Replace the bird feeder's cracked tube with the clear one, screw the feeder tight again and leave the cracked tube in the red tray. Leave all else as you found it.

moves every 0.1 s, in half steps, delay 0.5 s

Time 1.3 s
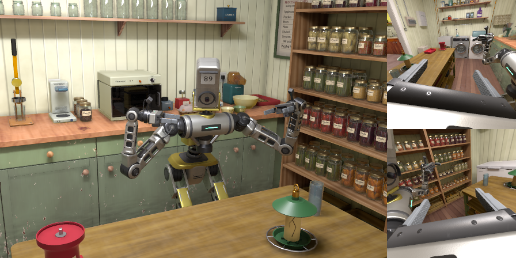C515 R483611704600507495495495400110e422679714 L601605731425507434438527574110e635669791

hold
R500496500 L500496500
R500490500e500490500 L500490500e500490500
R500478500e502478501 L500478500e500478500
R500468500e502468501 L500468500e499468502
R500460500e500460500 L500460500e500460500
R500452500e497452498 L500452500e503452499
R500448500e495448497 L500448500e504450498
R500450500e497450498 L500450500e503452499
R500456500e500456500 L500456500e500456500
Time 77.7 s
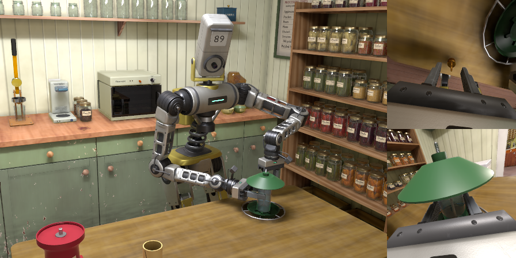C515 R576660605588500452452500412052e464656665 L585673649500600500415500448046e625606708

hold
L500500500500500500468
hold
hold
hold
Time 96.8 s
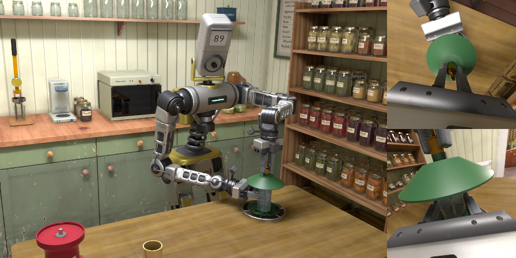C515 R576660605588499452452500412052e465656666 L572637607501600500593500535022e602584672

L501504498500514500500
hold
hold
hold
hold
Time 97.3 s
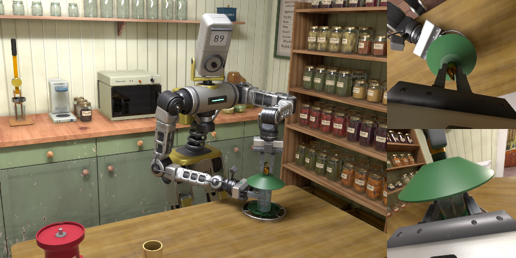C515 R576660605588499452452500412052e465656666 L572637607500600500598500480022e602584672

hold
L501504498500504500526
hold
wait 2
L500494500
L500480500
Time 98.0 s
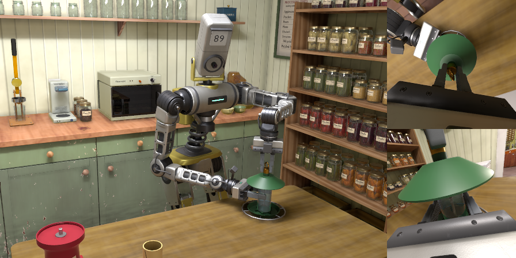C515 R576660605587498452452500413052e465656667 L573637606501600500597499477043e602584672

R497516498 L501458498
R497512498 L501432498
R498504496 L500416504
R499492495 L499410518
R502480480501504503500 L497422536
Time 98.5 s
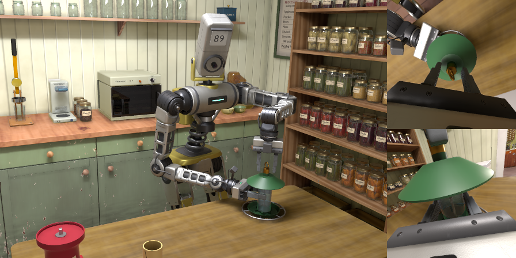C515 R576660605588498452452500412052e465656666 L572636607500600500597500476048e602583672

R511470462500506500500 L494444557
R518472443500508500500 L495468562
R521484426500510500500 L497486552
R523492416498510499500 L497496531502500501500
R525498412498512499500 L497500512
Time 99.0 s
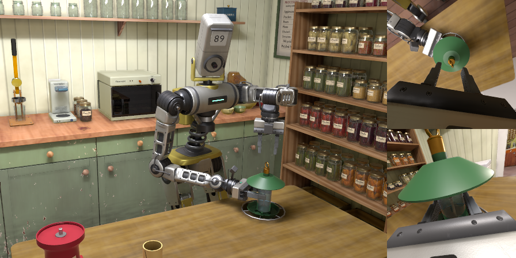C515 R576659603587500451451500413052e464656663 L572615610500600500597499476048e604572674

R525498412500512500500 L498500503
R524498414500512500500
R522498413500510500500
R525500412500510500500
R523502416500512500500
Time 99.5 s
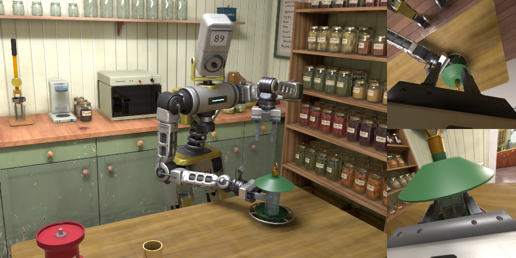C515 R582655583583500444444499417052e475657651 L571610621500600500597500476048e610571680

R520510424500512500500
R516518442500508500500
R510522464500506500500
R505520484
R502514497
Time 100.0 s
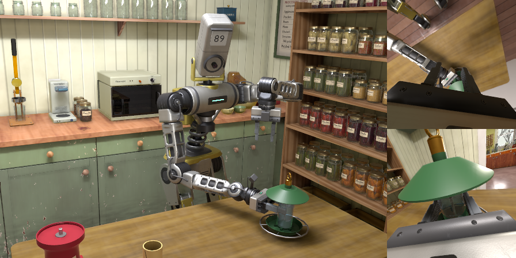C515 R589656559576500435435500424052e490653640 L571610621500600500597500476048e610571680

hold
hold
hold
hold
hold
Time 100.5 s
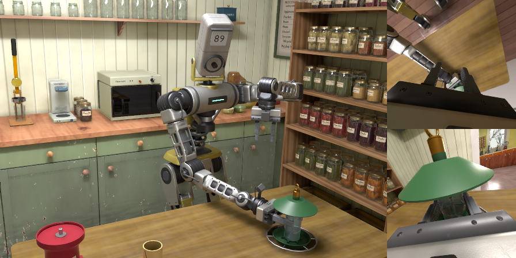C515 R591660550573500432432500427052e501649639 L571610621500600500597500476048e610571680

hold
L499500502
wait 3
R500504500502500501533
hold
hold
